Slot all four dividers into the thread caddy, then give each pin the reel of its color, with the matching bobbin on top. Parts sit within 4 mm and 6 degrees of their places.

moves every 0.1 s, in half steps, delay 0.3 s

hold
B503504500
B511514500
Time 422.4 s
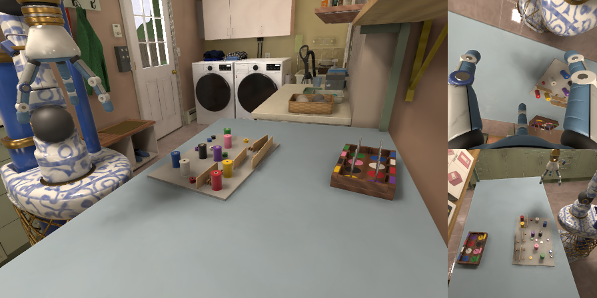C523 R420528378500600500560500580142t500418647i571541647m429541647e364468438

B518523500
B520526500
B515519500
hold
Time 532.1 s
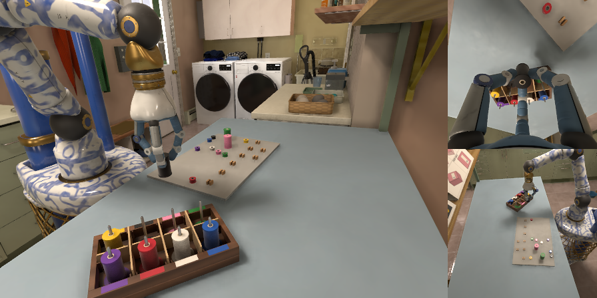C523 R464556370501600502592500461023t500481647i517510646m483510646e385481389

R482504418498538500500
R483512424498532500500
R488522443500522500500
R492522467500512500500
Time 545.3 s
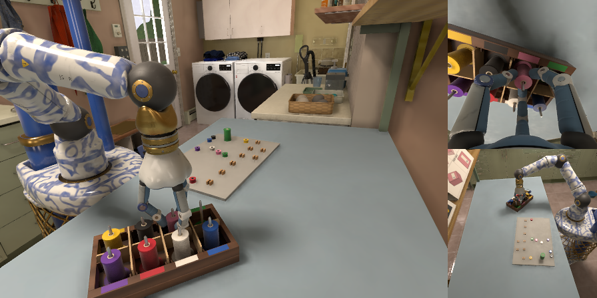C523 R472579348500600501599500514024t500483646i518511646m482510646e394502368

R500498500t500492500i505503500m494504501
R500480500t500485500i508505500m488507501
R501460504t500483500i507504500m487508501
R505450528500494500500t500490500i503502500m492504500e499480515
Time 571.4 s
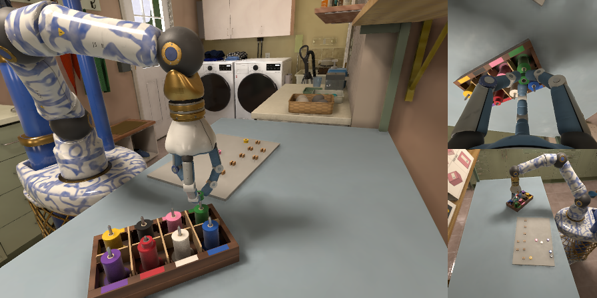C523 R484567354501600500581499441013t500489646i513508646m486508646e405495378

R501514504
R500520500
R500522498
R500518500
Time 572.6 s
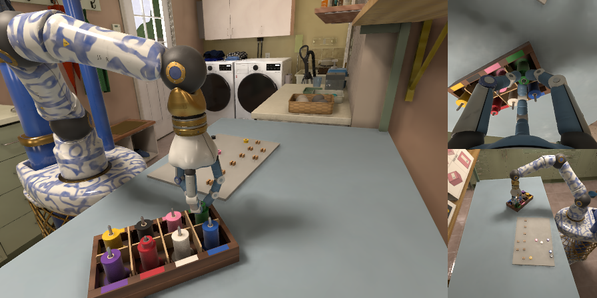C523 R484574354501600500581499441013t500489646i513508646m486508646e406496377

Rt500498500i502501500m498501500
R500498500t500498500i502501500m498501500
R500480500t500492500i505503500m495503500
R499462506500498500500t500488500i508505500m491505500
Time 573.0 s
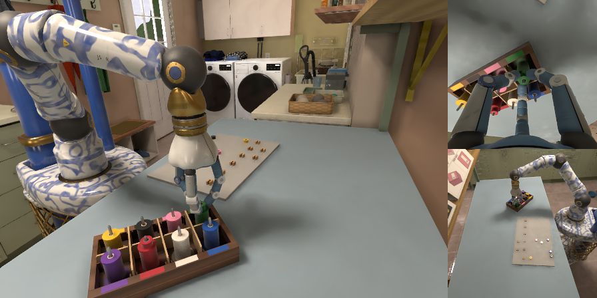C523 R485574354501600500581499441016t500487646i515508646m484509646e406496377

R497460538500492500500i506504500m494504500e489480515
R493470572500484500500m497502500
R490484595500476502500
R488496604500470502500
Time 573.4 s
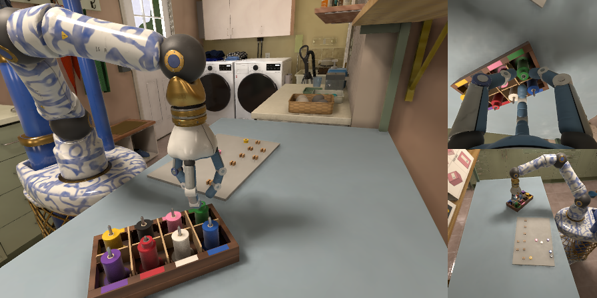C523 R484569356502600500581499442031t500478646i520512646m479512646e406495378

R490504603500466502500
R489506606500464502500e489480523
R490506603502464501500
R490506595502464500500
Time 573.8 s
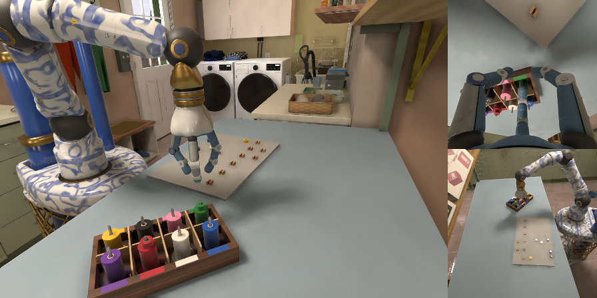C523 R482566376501600499591499458037t500474646i522513646m477513646e402488385

R490508593502462500500
R489508591500464502500
R491506589500464502500e511496510
R491506591502464501500
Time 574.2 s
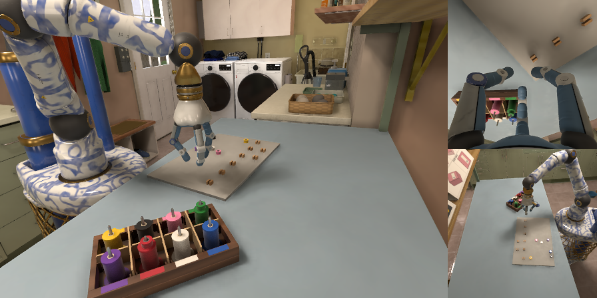C523 R480567398501600499599499485037t500474646i522513646m477513646e400483390

R491506591502464501500
R492506593502464500500
R491508597502462500500
R489510597500464502500
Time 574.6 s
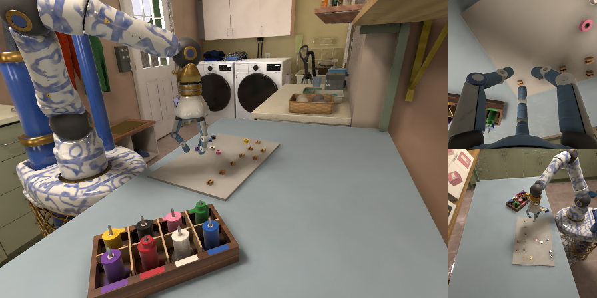C523 R478569417500600500599500512037t500474646i522513646m477513646e402482394

R490514601500466502500e544508518
R490520603502468500500e548512519
R492530595502472500500
R491540582502478500500
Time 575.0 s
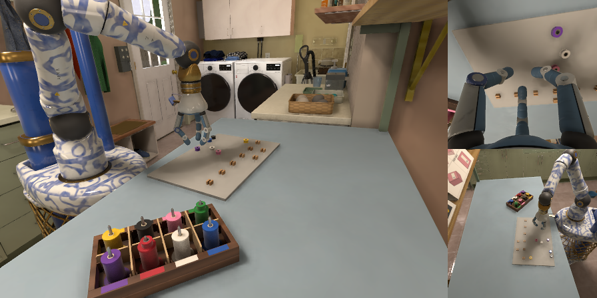C523 R475571439500600499592500538037t500474646i522513646m477513646e408481398

R495544555502486501500
R496540528
R498524511502498500500
R499508502
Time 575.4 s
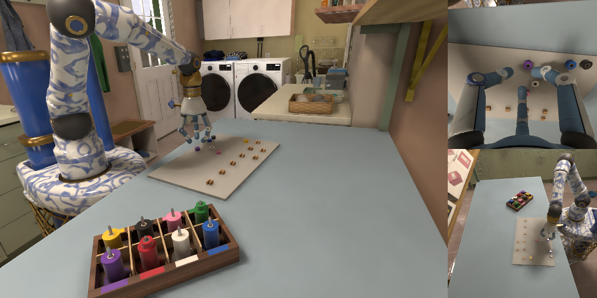C523 R473578458500600500583500555037t500474646i522513646m477513646e419484404

hold
hold
R502510500t500502500i498499500m501499500
R502520500t500504500i496498500m503498500
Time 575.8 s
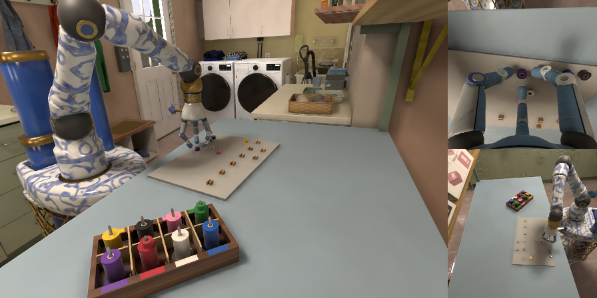C523 R473583461500600500582500557037t500474646i522513646m477513646e423485405

R502520500
R500512498t500504500i496497500m503498500
R500506500502502500500t500504500i496497500m503498500
R500502500t500504500m503498500
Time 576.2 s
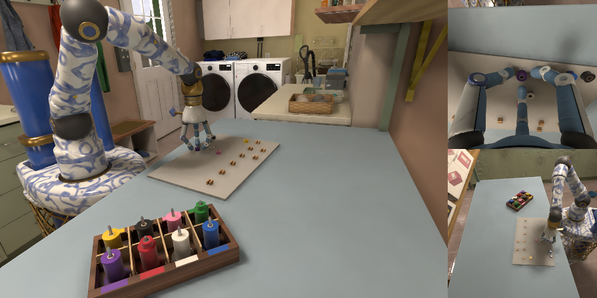C523 R473586461500600500582500557032t500476646i520512646m478512646e425486405

Rt500504500i496498500m503499500
Rt500504501i496498500m503498501
Rt500504501i495497500m503498501
Rt500504500m503498500
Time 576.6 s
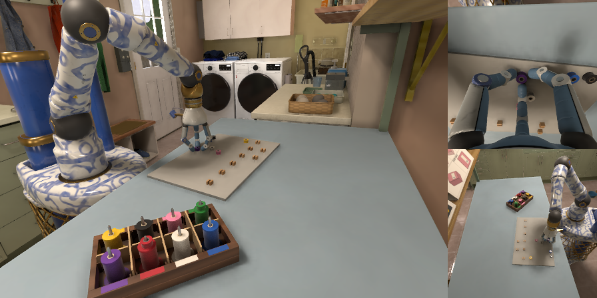C523 R473587461500600501583499556024t500481646i518510647m482510646e425487405

Rt500506500i494497500m505498500
Rt500502500i499499500m505497500
R502498500t500505497i493496496m506497497
R501482498t500510494i487492492m512493493
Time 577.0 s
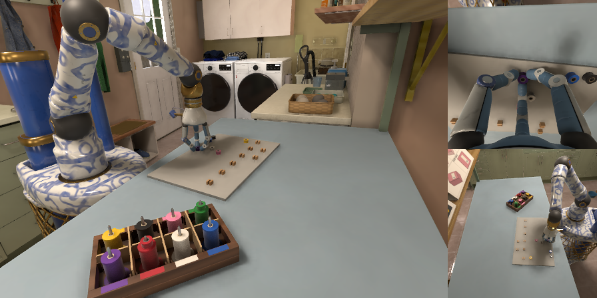C523 R473587461500600501583499556017t500485647i514508647m484509647e425487405

R499458494t500512493i484491490m514492491e478488493
R495438472i485492491e459482483
R491432447i484491491e440480475
R485444423498502500500t500512494i483490490m515492491e432484465
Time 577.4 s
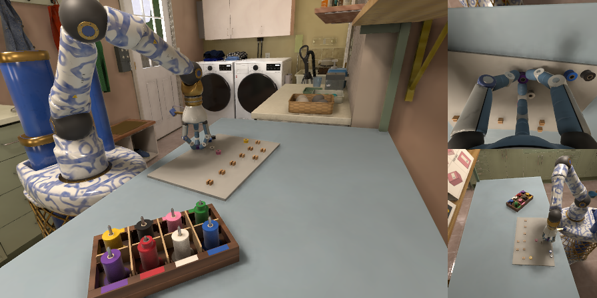C523 R473584460500600501583500556014t500486646i513507647m486508646e424486405

R484460409
R482474400
R481484396500502502500
R481490396e443512454
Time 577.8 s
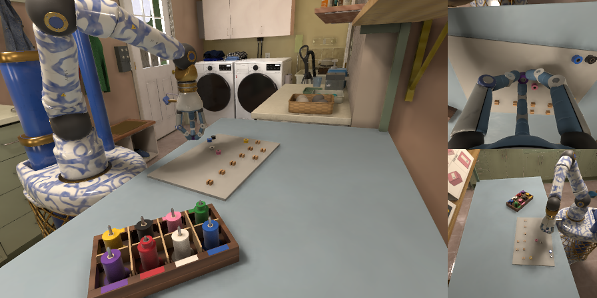C523 R471571448501600501583499555013t500487646i513507647m487507646e412482400

R482492393498504500500e446516456
R483494395
R483494395498502500500
R483494395
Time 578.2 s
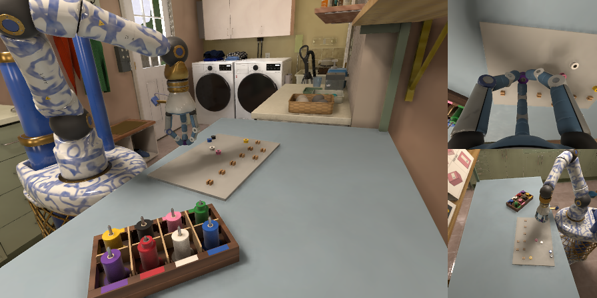C523 R468567425500600502584499554013t500487646i513507647m487507646e398483390

R483494395499504502500
R482492393
R482492393498504500500e465524474
R482492393
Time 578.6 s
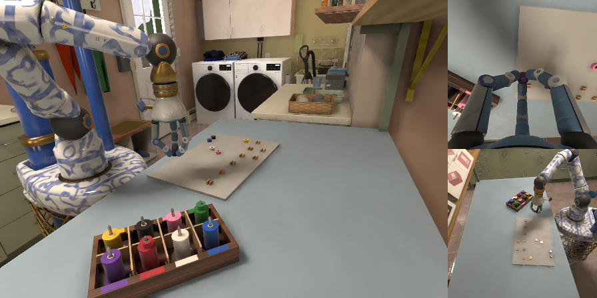C523 R464566402500600502585499553013t500487646i513507647m487507646e387487382

R483494395498502500500
R485494397498502500500
R484492395498504500500
R484492393e492526477
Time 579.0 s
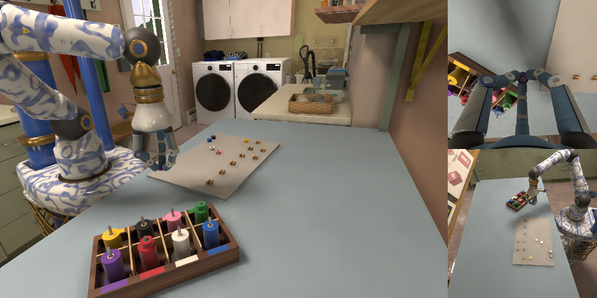C523 R460564379500600502586499551013t500487646i513507647m487507646e379492376

R484492393498502500500e496530474
R484496395498502500500m515493492e503528479
R484498395e509526479
R485502397498502500500e513528478
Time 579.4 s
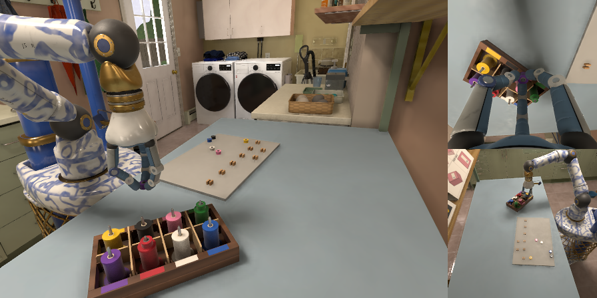C523 R456563356500600502587499549013t500487646i513507647m487507646e376497371

R486510402e517530477
R490520426498502500500e514528482
R495526456e507522488
R499518480e502512493
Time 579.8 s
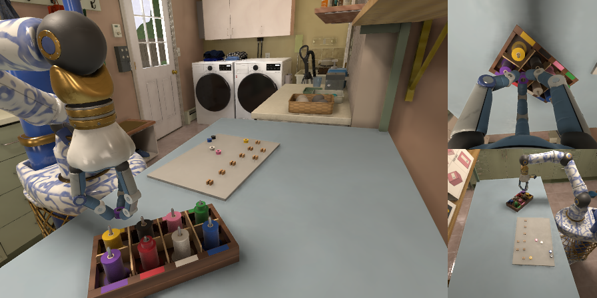C523 R453563336500600502588499548013t500487646i513507647m487508646e378504366

hold
hold
R500500500498500500500
hold
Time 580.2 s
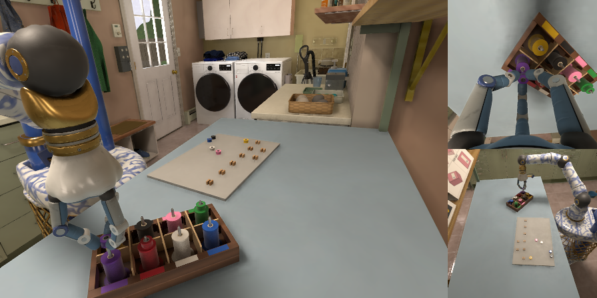C523 R451568324499600502588499547013t500487646i513507647m487508646e380509363

R498502500
R497506503498500499500
R498514500
R500520500
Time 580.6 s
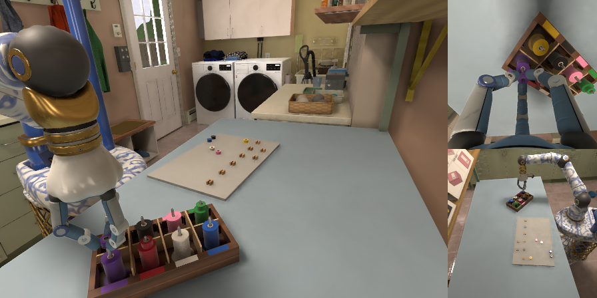C523 R451568325499600501588500547013t500487646i513507647m487508646e380508363

R500522500
R500518500
R500514500
R500510500
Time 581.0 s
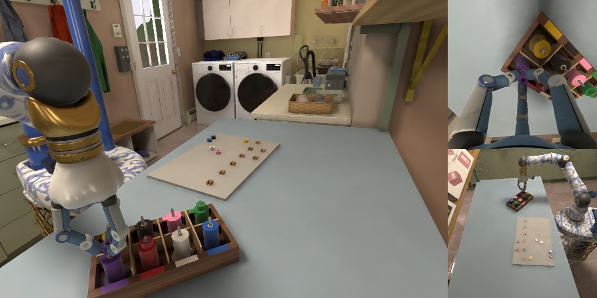C523 R451571325500600500588500547013t500487646i513507647m487508646e379509363

hold
hold
R500500502
hold
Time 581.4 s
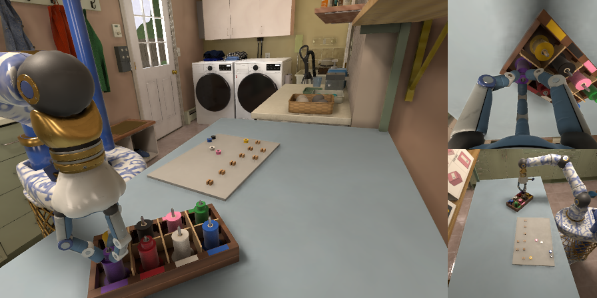C523 R451574325500600500588500547013t500487646i513507647m487508646e378510362

R500500500t501509496i486492492m511495494
Rt500503499i495497498m504498498
R500502500t500499500i501500500m499500500
Rt500499500i501501500m499501500
Rt500498500i502501500m499501500
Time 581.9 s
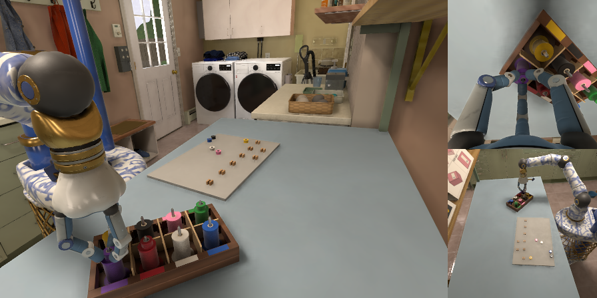C523 R451574325500600500588500547013t500487646i513507647m487508646e378510362

Rt500498499i502501500m499501499
R500498500t500494499i506503500m496503499
R500480500t500490500i510506500m491505500
R502460508m493504500
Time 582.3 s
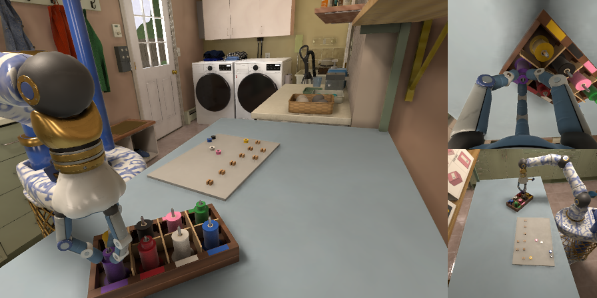C523 R451574325500600500588500547017t500485647i514508646m485508646e378510362

R511458538500496500500i505503500m496503501e501480512
R520470571500490500500i501501500e496478516
R525484593500486502500e496474517
R527494601500484502500e500474516
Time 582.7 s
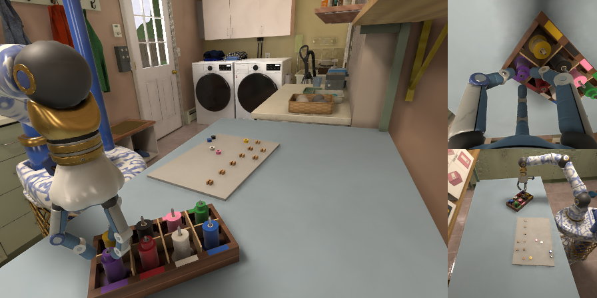C523 R451570325500600500588500547034t500476646i522512646m479512646e378508363

R528502604502482500500e504478516
R528506604502480500500e507484513
R528506606502480500500e515486511
R528506606502478500500e521486509
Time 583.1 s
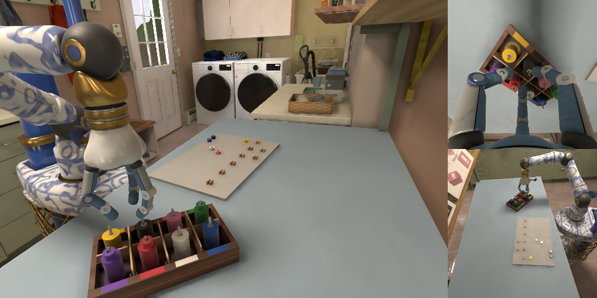C523 R456566344499600499584501555037t500474647i523513646m478514647e378502367

R528508606502476500500e527490508
R530508606502476501500
R530506604502476500500
R530506604502476500500
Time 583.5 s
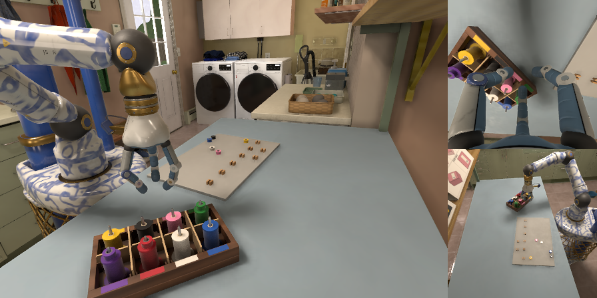C523 R462567366500600499574501567037t500474647i523513646m478514647e380499370

R527506602502476500500e547496509
R529506602502476500500e554500509
R527506602502476500500e559498514
R528506606502476500500e563496522
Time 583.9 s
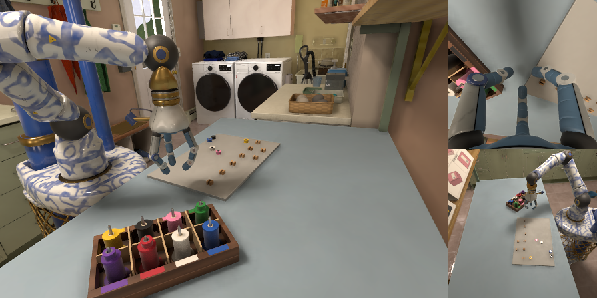C523 R468568389500600499561501579037t500474647i523513646m478514647e389496373

R530506604502478500500e566498525
R529506602502478500500e569500528
R529506602502478500500e570502534
R529508602502480500500e571504538
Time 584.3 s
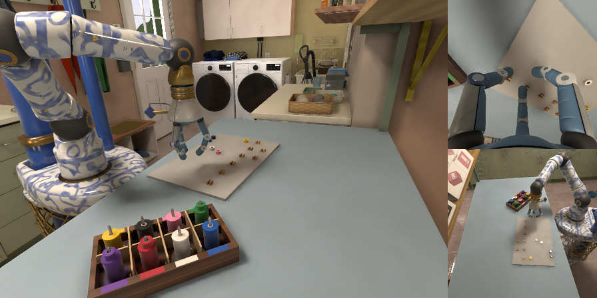C523 R474570412499600500546501589037t500474647i523513646m478514647e402495377

R529510602502482500500e572508542
R529518602502482500500e573512546
R527530594501484498500e569518547
R522538583501488498500e564522544
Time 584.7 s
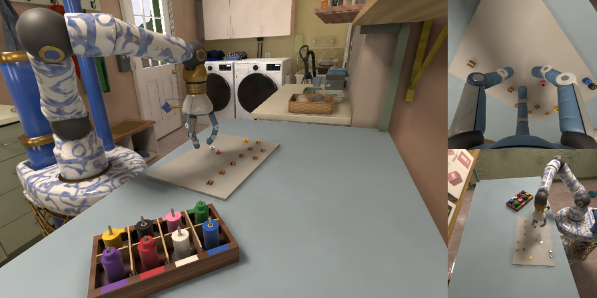C523 R480571435499600500531500595037t500474647i523513646m478514647e417495385

R516544556
R509542529502496500500
R502524510
hold
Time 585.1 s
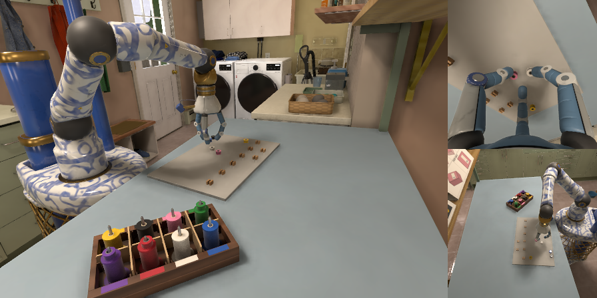C523 R485576453499600500520500598037t500474647i523513646m478514647e433499395

hold
R500500500
R500502500t500503500i498499500m502498500
R500510498t500505500i496498500m504497500
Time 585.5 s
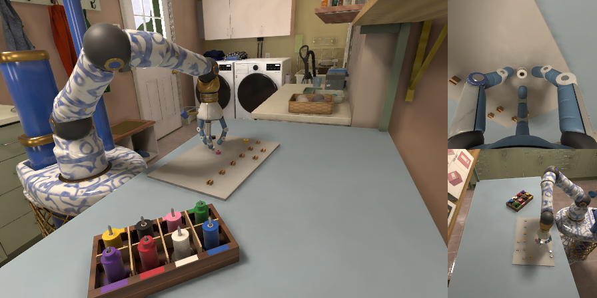C523 R487583459499600500518500598037t500474647i523513646m478514647e437501397

R498520499t500505500
R498520500t500505500i496498500m504497500
R500512500t500505500i496498500m504497500
R500506500t500505500i496498500m504498500
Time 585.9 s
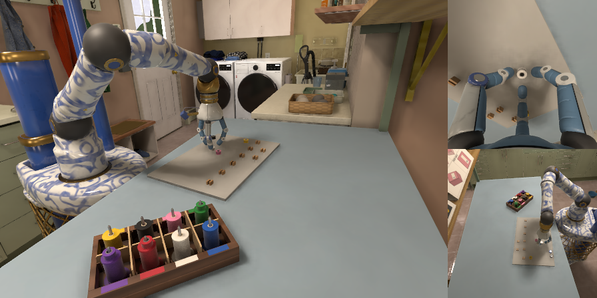C523 R487584459499600501518500598033t500476647i522512646m479512647e437501397

Rt500505500i496498500m504498500
Rt500505500i496498500m505497500
R498504499500502500500t500505500i496498500
Rt500505500i496498500m505497500
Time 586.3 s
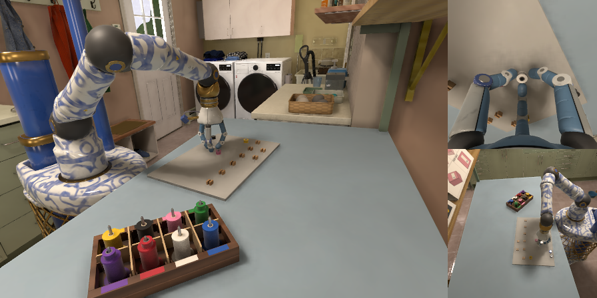C523 R487587459500600500518500598023t500482647i517510646m483510647e438502397

Rt500500499i500499500m506497499
R498504499
Rm507496499
R498502499
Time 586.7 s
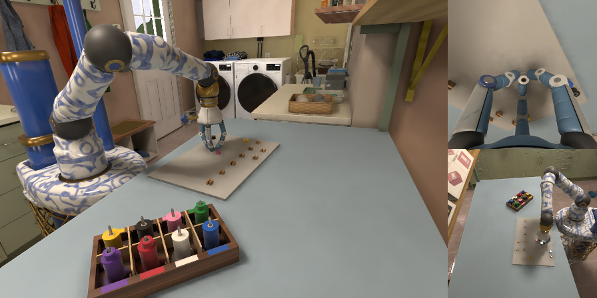C523 R487587460501600501519499598017t500487647i514509647m484509648e437502397

R497482497m507496499
R496460493i498499499m504498498
R495440472500502500500t500505497i490495495m508496495e470482485
R493432448500506500500t500510495i483492491m513494492e456480472
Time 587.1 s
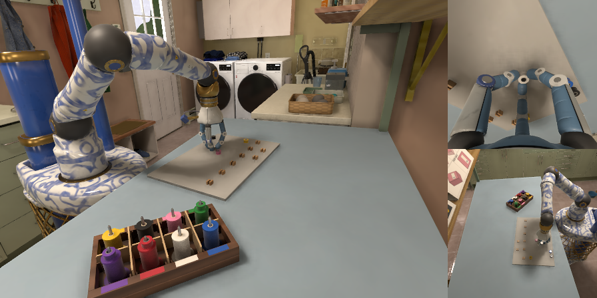C523 R487587460501600501519499598017t500485646i515508647m485508648e437502397

R494442423500508500500t500513494i481490489m516492490e445482462
R492458407500510500500t500511495e442486457
R490474400499512502500i482489490e442492457
R489482396499514502500i483489490e444498458
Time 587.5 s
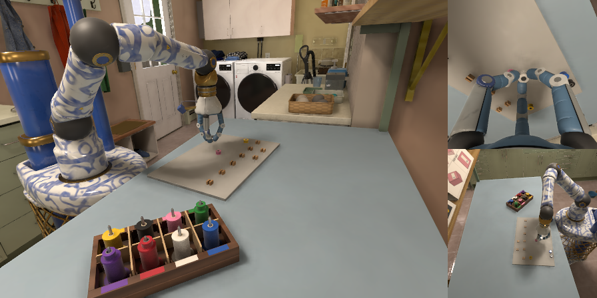C523 R486575453500600501520499598013t500487645i515508647m488506647e431498394

R491488395500516500500m515494492
R490492393500518500500
R490492393498518500500
R490492393498518500500e456508472
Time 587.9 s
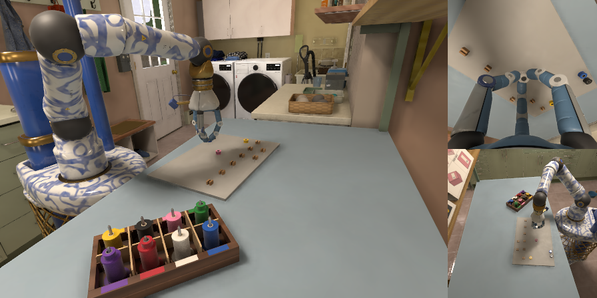C523 R484568432500600501529499596012t500487645i515508646m489505646e418496384

R491492395498518500500
R491492395500518500500
R491492395500518500500
R490492393498518500500t501509496i484491492m512497494e472514480
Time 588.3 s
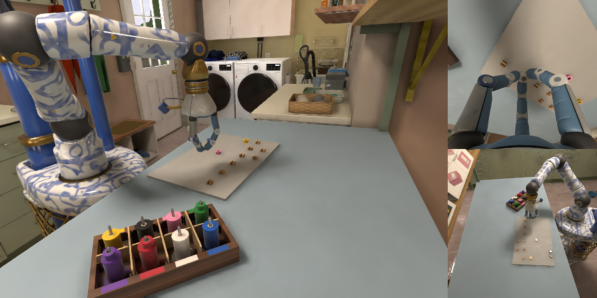C523 R482567409500600501541498591012t500487645i516508647m489505646e407497377

R491492395498518500500t501507496i486492492m511498495
R491492395498518500500t501509496i484491491m512497494
R491492395498518500500t501510495i481490489m513495493
R491492395498516500500t501510495i480490489m514494493
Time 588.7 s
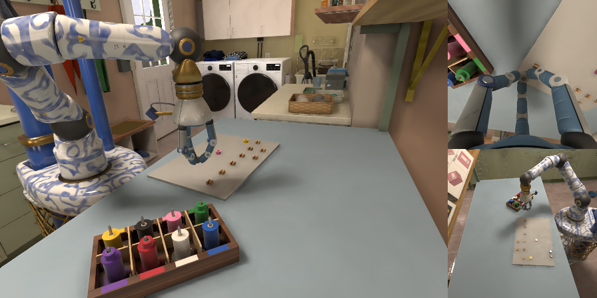C523 R480565386500600502553498585012t500487645i516507647m489506646e399499372

R490494393500516500500t501510495e500524482
R491498395500514500500t501510495e506528482
R493504397498514500500e511528485
R493508405498512499500t501510495e515526486
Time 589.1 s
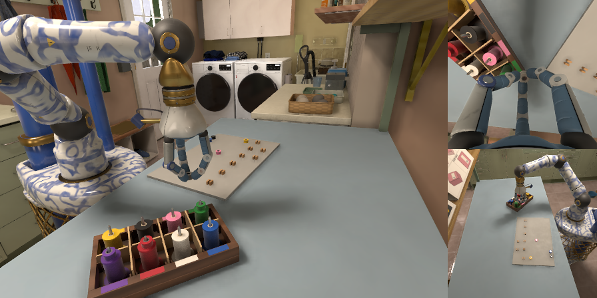C523 R478563363500600502564499577012t500488645i516507647m490506646e397502369

R495518429498508499500t501510495m513495493e511524487
R495524456t501510495
R499518480t501510495
Rt501506497i484493492m508497496
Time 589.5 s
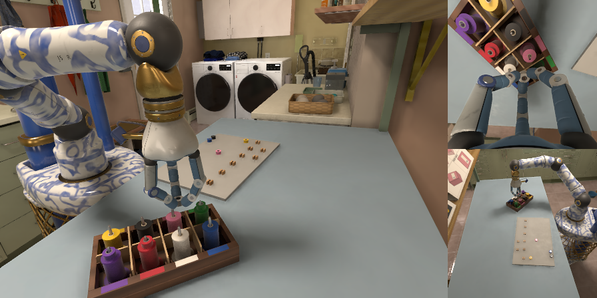C523 R477564341500600503572498570012t500488645i516507647m490506647e399509365

Rt501506497
Rt501506497
Rt501506497i483492491
R504502501
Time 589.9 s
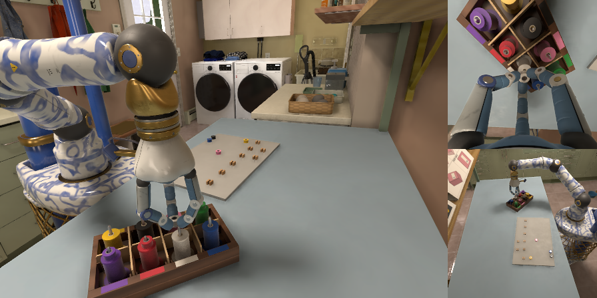C523 R476568334501600502573498569012t500488645i516507647m490506647e400512364

R509504502501502498500
R506512501
R502520500
R500522500
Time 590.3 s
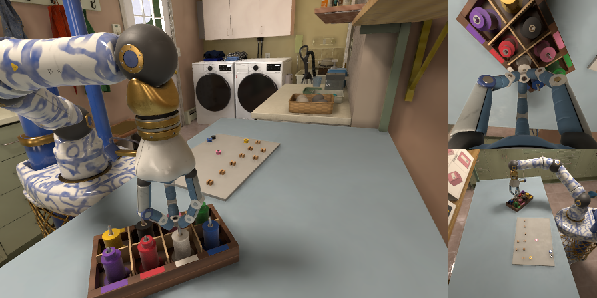C523 R476568334501600502573498569013t500488645i516508647m489507647e400512364

R500518500t501506497i483491490m509498496
R500514500
R500510500t501506497i484492491
R500504500
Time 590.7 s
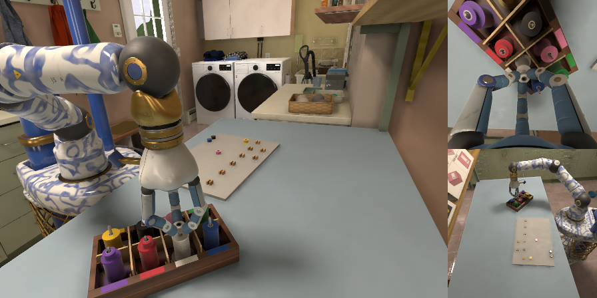C523 R477572335501600502573497568013t500488645i516508647m488506647e400513363

Rt501507497i483492491
R500500500
Rt501507497i484493491m510495495
hold
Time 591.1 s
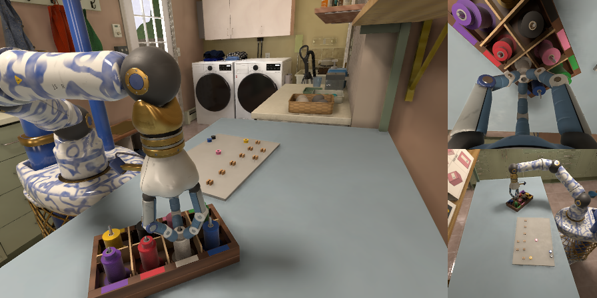C523 R477574335502600502573497568013t500487645i515507646m488508647e400514362

hold
R500502500t501504499i492496497m505497498
Rt500501500i500500501m501500500
Rt500499500i501500500m499501500
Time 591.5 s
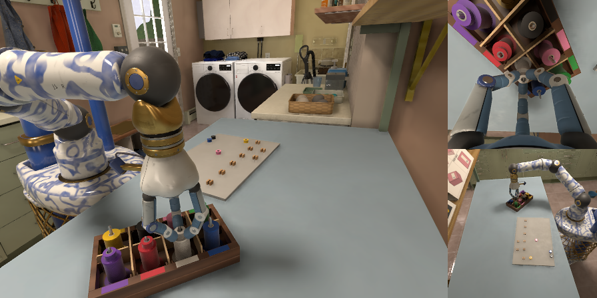C523 R477574335502600502573497568013t500487646i514507646m488508647e400514362

Rt500498499i501501499m498501500
Rt500498499i501501499m498502500
R500498500t500497500i502501500m497502500
R500478502t500491500i507505500m491505499
